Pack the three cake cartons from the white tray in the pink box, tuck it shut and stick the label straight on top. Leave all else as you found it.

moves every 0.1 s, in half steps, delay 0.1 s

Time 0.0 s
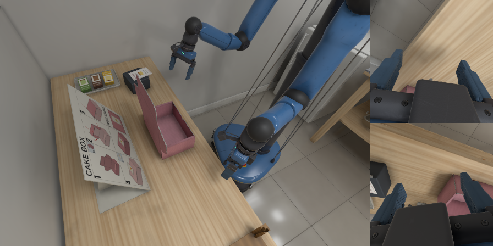C550 R501645457475596485581512443094e581619499 L552663338484599497446488417094e618624394

hold
R504500510503498500500
R508502526504496499495
R512504547507494499500
R519508568511492500491
R524510585514490500500
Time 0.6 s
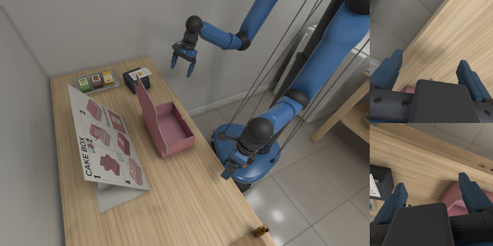C550 R503646465476596488583514447085e583620501 L552663338484599497446488417094e618624394

R525510595517490500495
R527510599518490499500
R527510599517488497496
R527510599517488497500
R528510601517490497496
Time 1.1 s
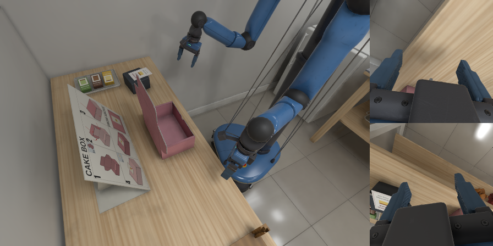C550 R509649491477597500589520458076e592624509 L552663338484599497446488417094e618624394

R529508599517490495500
R529506599517490495495
R528506598517490495500
R528504601518490493496
R531502601519490490500
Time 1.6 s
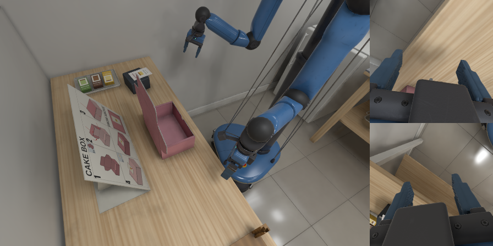C550 R517651518481597513593522471063e601625514 L552663338483599497446488417094e618624394

R531502598519490490497
R532502600517490489500
R532500600517492489500
R531496598516492488500
R532496600516492488500
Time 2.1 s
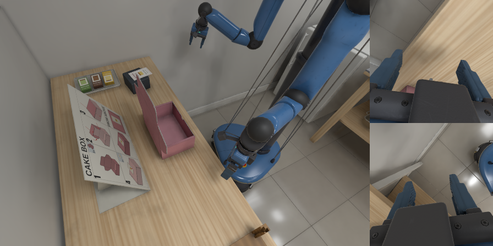C550 R526651546488596526597516483060e605626516 L552663338484599497446488417094e618624394

R532496600514492486500
R532494600516492485500
R530492594514492486500
R527494585512492486500
R520494570510494487500
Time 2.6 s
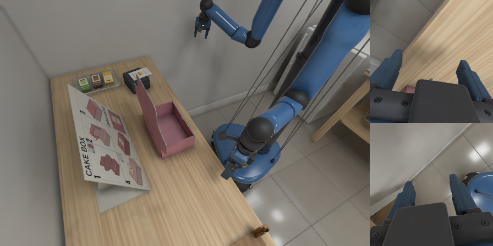C550 R535650572498593537600505492060e603626518 L552663338484599497446488417094e618624394

R513494548509496492500
R507496527504498496500
hold
hold
hold
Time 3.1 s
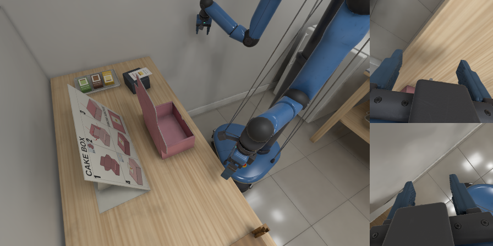C550 R537649581502591541600500495060e601625521 L552663338484599497446488417094e618624394

B501499502
B505498507
B509497515
B514495523
B518493529
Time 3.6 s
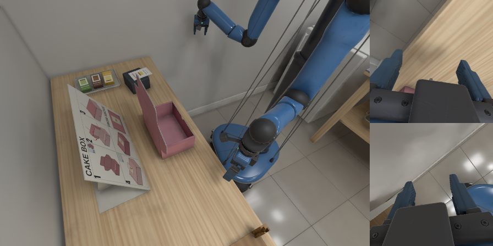C550 R531649578501591541600500498060e598625520 L554663336483599496449488415094e618624394

B523491536
B526490542
B530489547
B533488552
B535488557
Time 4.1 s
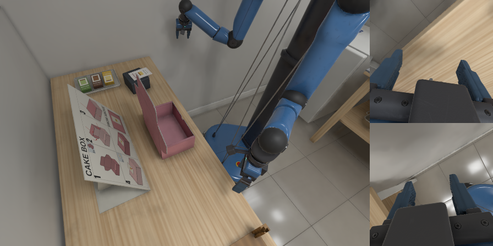C550 R500649561494591541599500513060e576625515 L560663326484599494463488408094e615624393

B537487560
B539487562
B540486563
B540486564
B540486564
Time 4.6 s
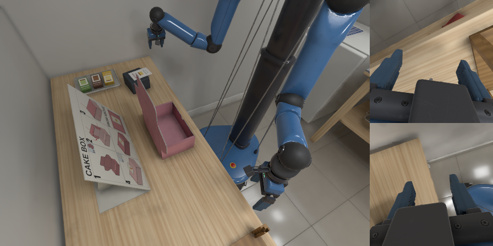C550 R459649527485591539593500536060e545625500 L573663312486599490485488402094e610624390

B539487563
B538487561
B536487558
B534488555
B531489550
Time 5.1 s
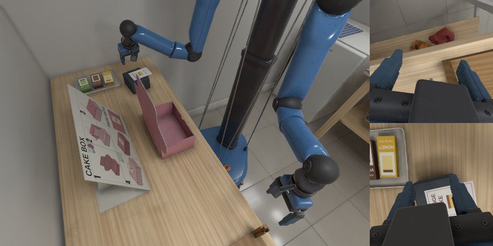C550 R428649484477591534582500557060e517625478 L588663301489599487508488401094e607624386

B528490544
B524491538
B520492532
B515494526
B511496518
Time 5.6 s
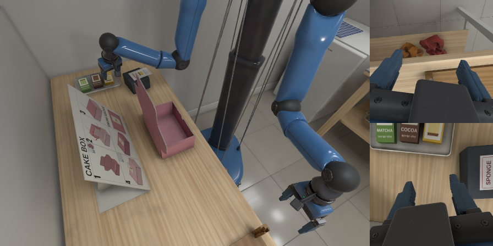C550 R413649453472591530573500568060e502625459 L599663296491599486523488403094e605624383

B507497511
hold
hold
hold
L501498501
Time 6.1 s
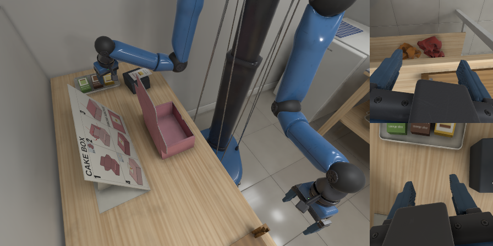C550 R411649448471591529571500570060e499625454 L601663296491599486526488404094e604624382

hold
hold
R494504514500504500500
R485510534500510500500
R476516556499518499500
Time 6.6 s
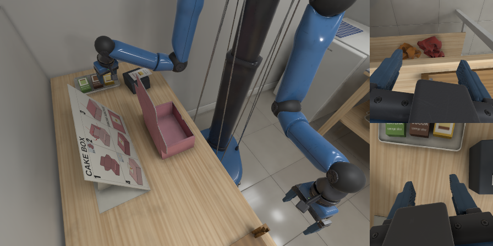C550 R410650450472591530573500569060e498625455 L601663296491599486526488404094e604624382

R468522573499522499500
R463526583499526499500
R462526587499528499500
R465530581497526500500
R472534572497522500500
